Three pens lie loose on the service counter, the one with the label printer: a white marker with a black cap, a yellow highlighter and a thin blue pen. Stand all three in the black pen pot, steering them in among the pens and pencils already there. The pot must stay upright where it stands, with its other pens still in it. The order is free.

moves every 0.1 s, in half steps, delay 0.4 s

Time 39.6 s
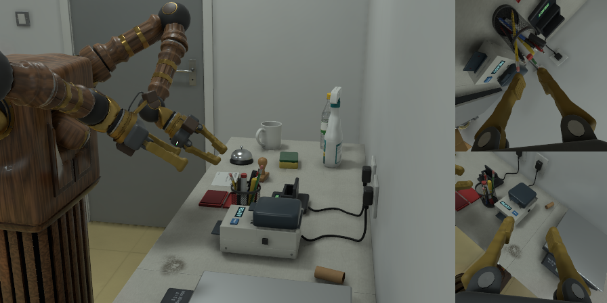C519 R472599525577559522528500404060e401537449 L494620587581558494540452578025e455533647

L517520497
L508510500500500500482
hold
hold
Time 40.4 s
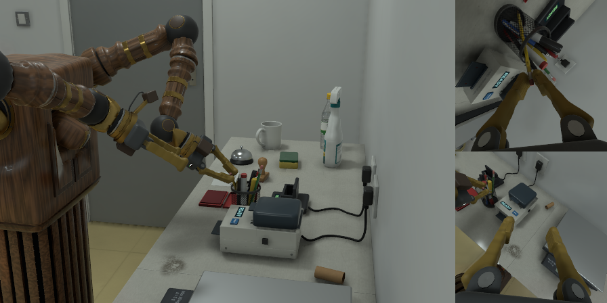C519 R472599525577559522528500404060e401537449 L502631582580560501538448576007e461541632

hold
L495494503498500502500
L496490507493500503500
L499482514485500505500
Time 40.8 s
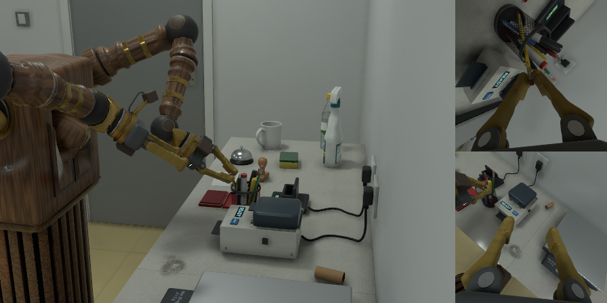C519 R472599525577559522528500404060e401537449 L502631582580560501539448576007e461541632

L501476523476500509500
L503472533469502512500
L504470542462502515500
L505474546458504514500e465524630
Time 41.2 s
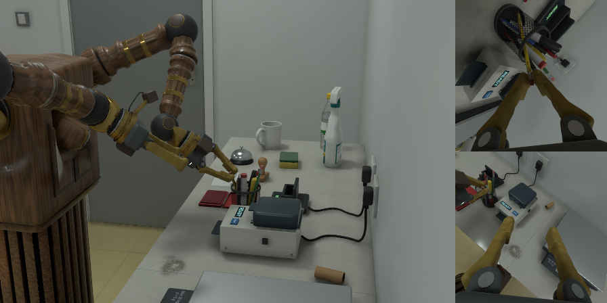C519 R472599525577559522528500404060e401537449 L502630583579561500539450577007e460540633

L505480546456504516500
L507486546456504514500
L505494544460502514500
L504498540465502511500
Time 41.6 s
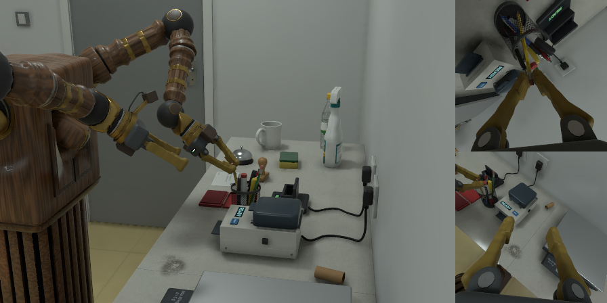C519 R472599525577559522528500404060e401537449 L503626588575565488542467584007e457538648

L503502533471502510500
L503504527478502508500
L502506521485502505500
hold
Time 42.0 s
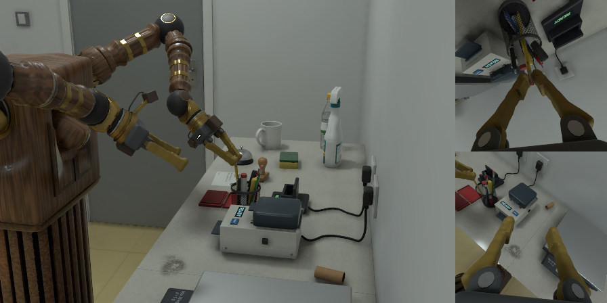C519 R472599525577559522528500404060e401537449 L504624595569566471546491589007e448543670

hold
hold
hold
L496500501500498500520
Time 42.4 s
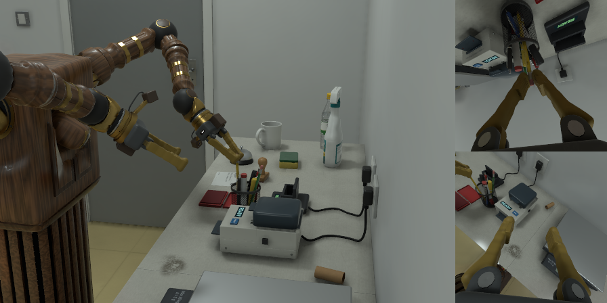C519 R472599525577559522528500404060e401537449 L506625599566565462547504588007e442548680

hold
hold
hold
L495496503
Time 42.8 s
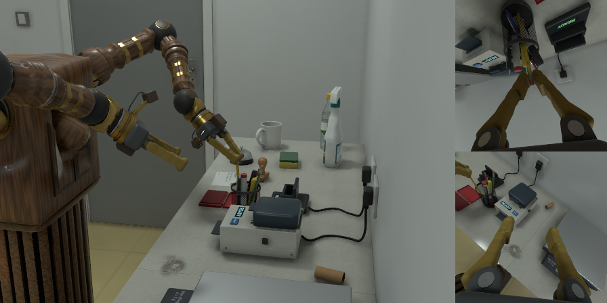C519 R472599525577559522528500404060e401537449 L506625599566565462547504588007e441549681

L493482505
L488466508500500500508
L483442515e484458497
L479424524500500500520e471450500
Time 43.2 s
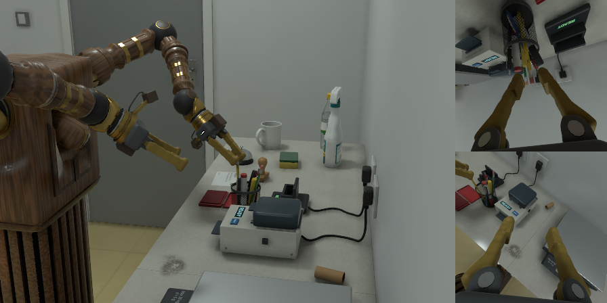C519 R472599525577559522528500404060e401537449 L506625599566565462546505589027e442549681

L474412538e453444511
L474410550502500500516e445442511
L474414558
L475418560
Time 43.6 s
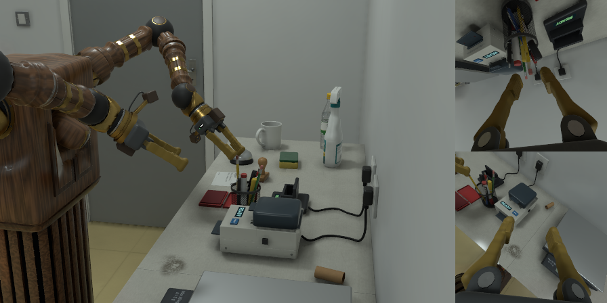C519 R472599525577559522528500404060e401537449 L504620600566565462546505588038e439547683

L479432553
L483446543
L490466531
hold
